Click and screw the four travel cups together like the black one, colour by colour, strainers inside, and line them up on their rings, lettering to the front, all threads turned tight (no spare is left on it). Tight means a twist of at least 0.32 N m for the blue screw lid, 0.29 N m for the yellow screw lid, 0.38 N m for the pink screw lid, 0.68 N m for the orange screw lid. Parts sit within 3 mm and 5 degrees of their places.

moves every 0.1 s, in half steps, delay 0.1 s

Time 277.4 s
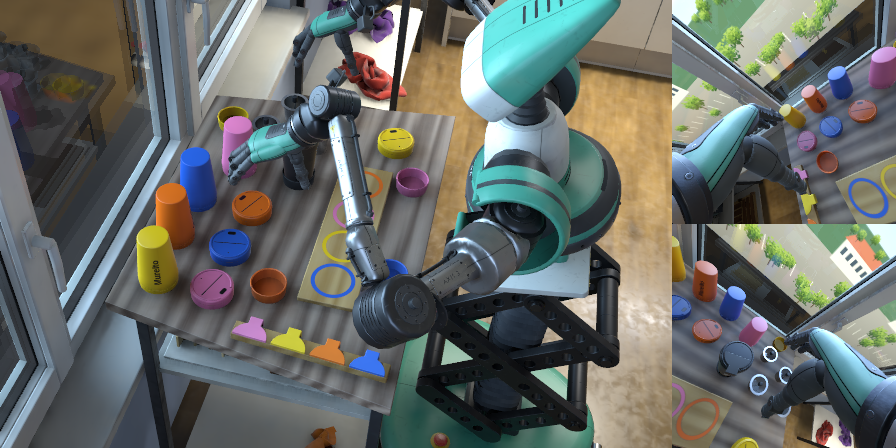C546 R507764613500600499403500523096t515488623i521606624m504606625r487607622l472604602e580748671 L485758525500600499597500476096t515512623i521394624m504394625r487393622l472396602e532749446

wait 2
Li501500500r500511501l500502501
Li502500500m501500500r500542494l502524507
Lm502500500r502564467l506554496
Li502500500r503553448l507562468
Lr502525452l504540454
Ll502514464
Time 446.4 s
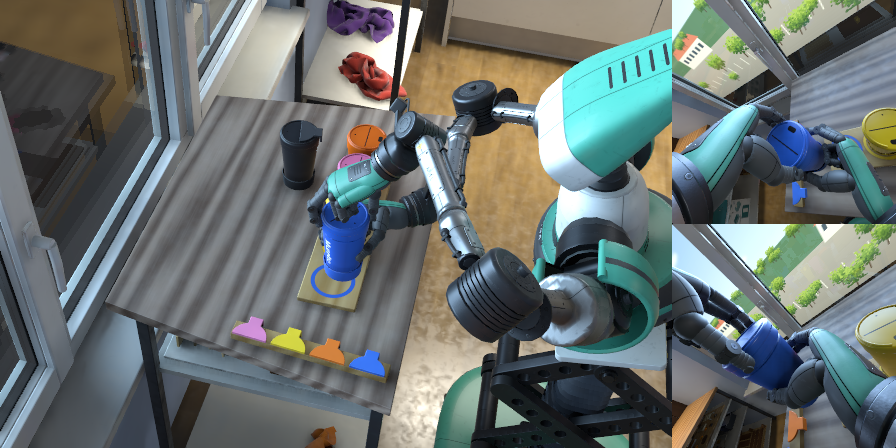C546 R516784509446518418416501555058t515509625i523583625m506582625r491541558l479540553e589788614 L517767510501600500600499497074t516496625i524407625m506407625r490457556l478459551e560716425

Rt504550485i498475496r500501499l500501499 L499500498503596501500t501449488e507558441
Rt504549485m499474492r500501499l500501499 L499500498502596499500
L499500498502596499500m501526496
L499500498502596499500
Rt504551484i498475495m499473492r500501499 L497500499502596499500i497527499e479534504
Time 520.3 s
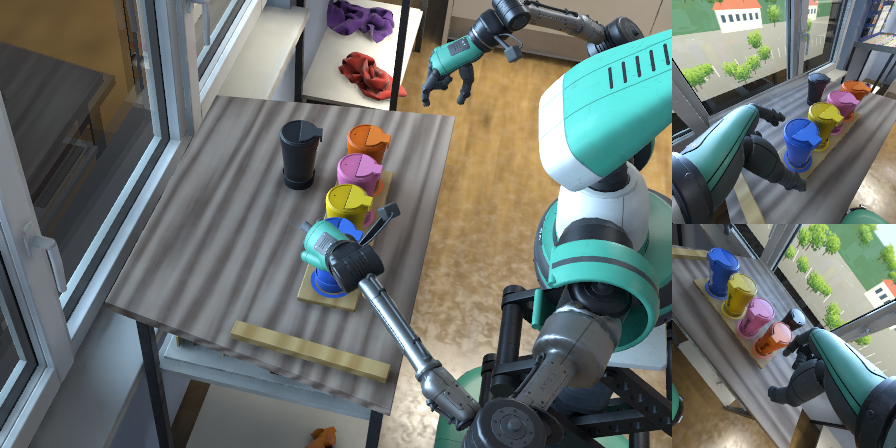C546 R566772596500600500402500482033t515514625i515581626m506544574r490540566l478539559e659759636 L515785510534577555579508439096t515509624i524397625m507397625r490460566l479461559e566759399

R442516404498460501500 L465594520540484459500
R442514404498458501500t500503500 L479584511527488473500
R443514406498458501500t500504499i500495499e394470502 L490562507515494486500
R443514406498458501500t501513498i501487498m500500497r500501498l501500498e393470493 L497532502
R445514405499460503500t500501500i500501500m499500500r500501500l500500501e394472483 L501510502
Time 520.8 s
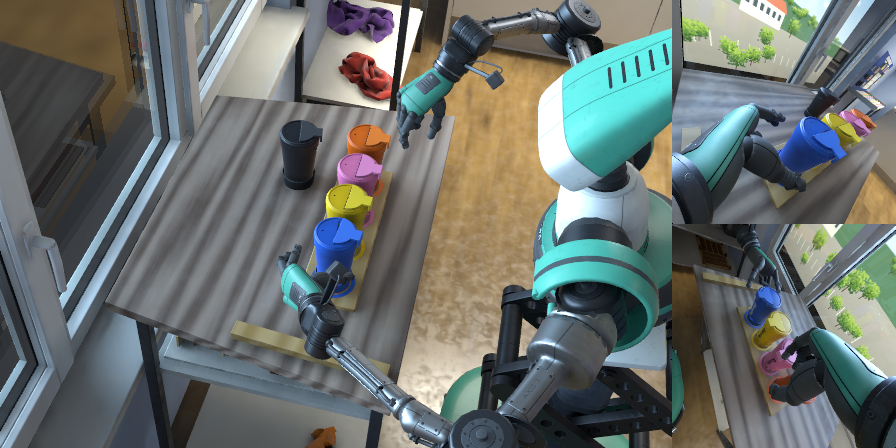C546 R551776571501600500415500447027t515517624i515575625m506544574r490540566l478539559e632752639 L508805515545543578587500451096t515509624i524397625m507397625r490460566l479461559e564772403

R445516405499460503500t500497501m500500501l500500501e393480474
R442514404498458501500m500500502
R441514405498458501500t500497500
R442514404498460501500
R443512406499460503500
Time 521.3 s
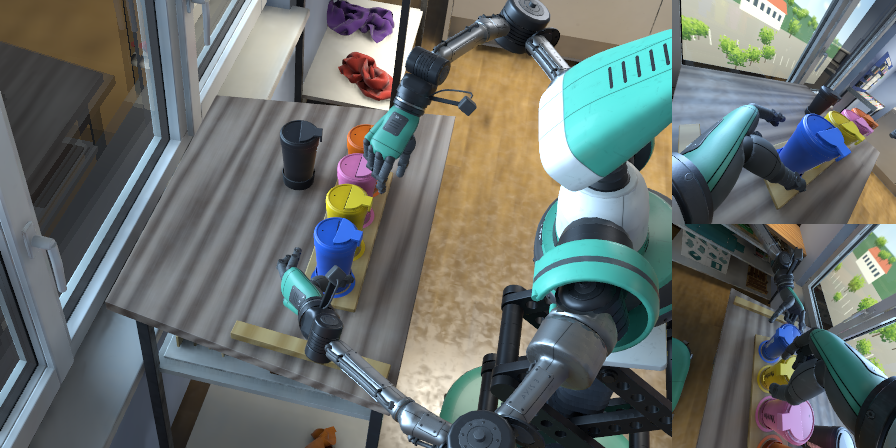C546 R537780545501600500441500420027t515518625i515576625m506544574r490541566l478539560e603747630 L508806515545543579587500451096t515509624i524397625m507397625r490460566l479461559e563773403

R447512411499462503500e408506431
R456510429498468501500e429504439
R470508450498478501500e454502456
R484504475499488503500
hold
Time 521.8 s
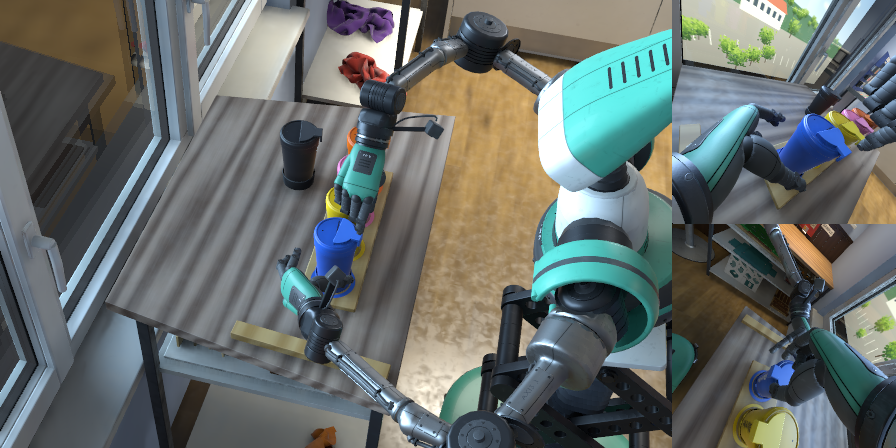C546 R526783525501600500467500405027t515518624i515576625m506544574r490541566l478539560e582748614 L508806515545543579587500451096t515509624i524397625m507397625r490460566l479461559e563773403

hold
hold
L508508516
L519516533
L525520541502498499500e487504513
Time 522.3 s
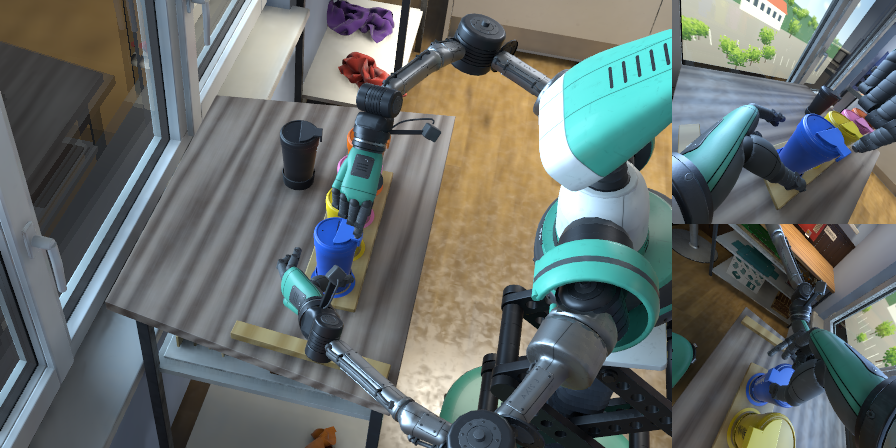C546 R525784524500600499469499405027t515518624i515576625m506544574r490541566l478539560e582748613 L509806516545543579587500451096t515509624i524397625m507397625r490460566l479461559e563773404

L521520539t500495501i500501500m500503500
L520518535t500489501i500507500m500509500
L517516530t500486500i500511500m500512500
L511508517t500489500i500511500m500512500
L504502507t500490500i500511500m500512500
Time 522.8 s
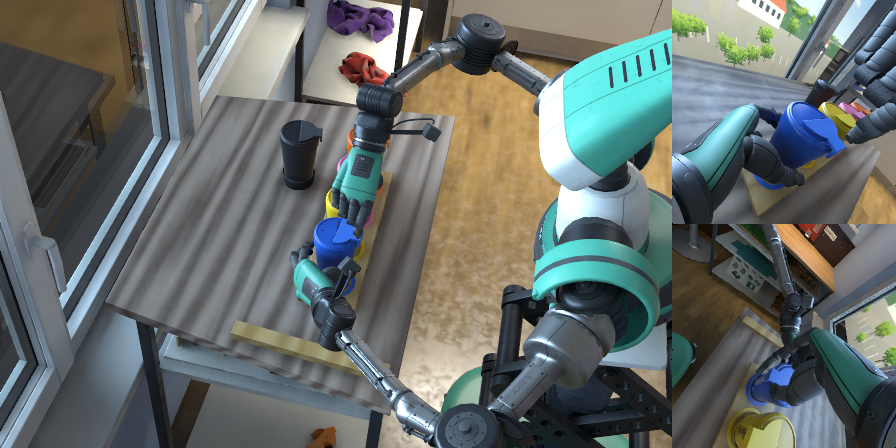C546 R525784524500600499469499405027t515518624i515576625m506544574r490541566l478539560e582748613 L514812526544542579587500451076t515497625i524406626m506407625r490460566l479461559e559775408

Lt500489500i500511500m500512500
Lt500499500i500511500m500506500
Lt500491500i500501500m500503500
Lt501474497i499508500m499510498r500499498l500500498
Lt503457491i498515499m499517496r500500497
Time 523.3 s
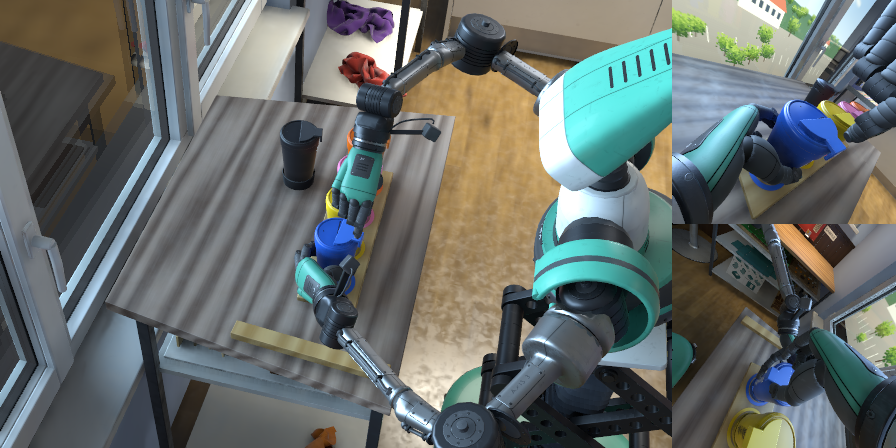C546 R525784524500600499469499405027t515518624i515576625m506544574r490541566l478539560e582748613 L514812527544542579587500452064t515495624i524415626m507415625r490460566l479461559e559775408

Lt503455489i498520498m499520495l501500497
Lt503455488i499522497m500522494r500500497
Li499523497m500523494r500500497l501499498
Ll501499498
Lr500500497l500500498
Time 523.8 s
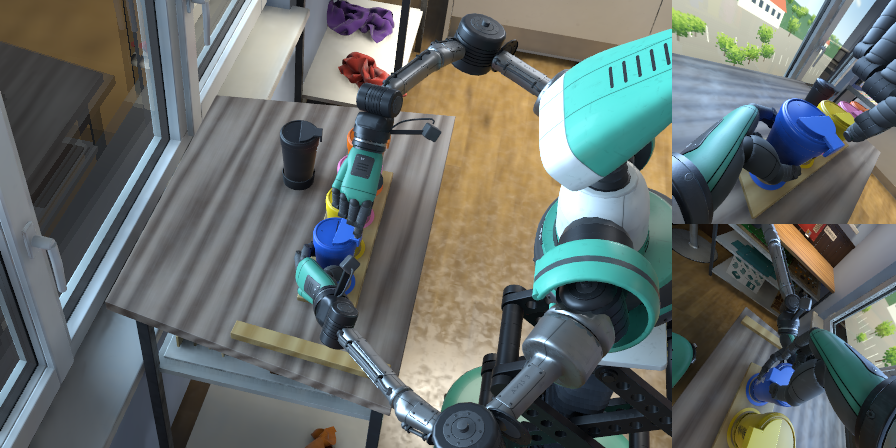C546 R525784524500600499469499405027t515518624i515576625m506544574r490541566l478539560e582748613 L514812527544542579587500451061t515491625i524414625m506415625r490460562l479460556e559775408

R500502500 Ll500500498
R500506500
R500510500500502500500 Lr500499497l500499498
R500512500
R500512500
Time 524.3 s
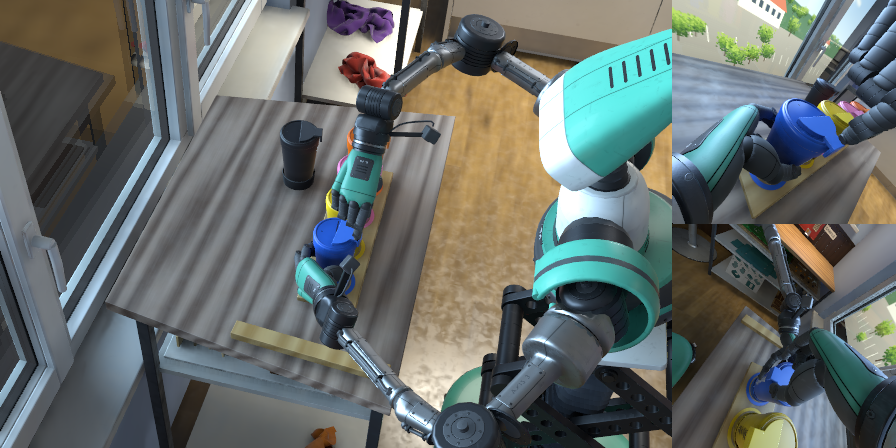C546 R525786524500600500468500405027t515518624i515576625m506544574r490541566l478539560e582748613 L514812527544542579587500452061t515490625i524414625m506415625r490459557l479459552e559775408

R497510499 Lr499499499l500499499
R497510499500502500500
R500512500
R502512499 Lr500498499
R500510500
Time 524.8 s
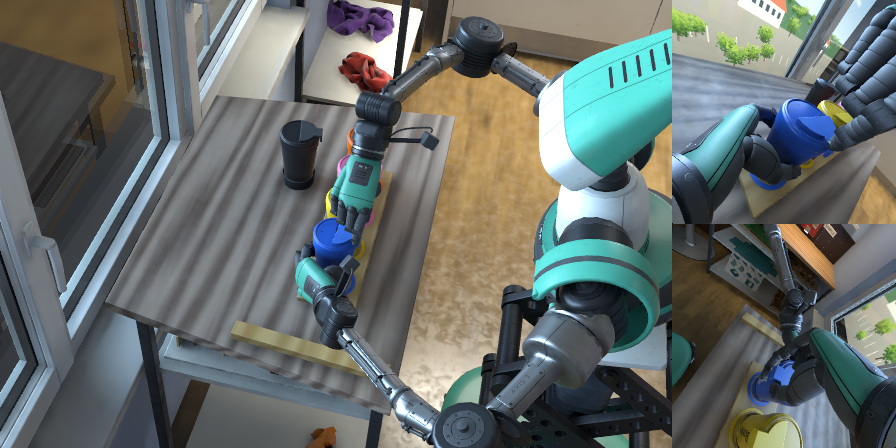C546 R525789524500600500467500405027t515518624i515576625m506544574r490541566l478539560e582750614 L514812527544542579587500452061t515490625i524414625m506415625r490458556l478458551e559775408

R500510500
R500512500
R501512502
R501512502
hold
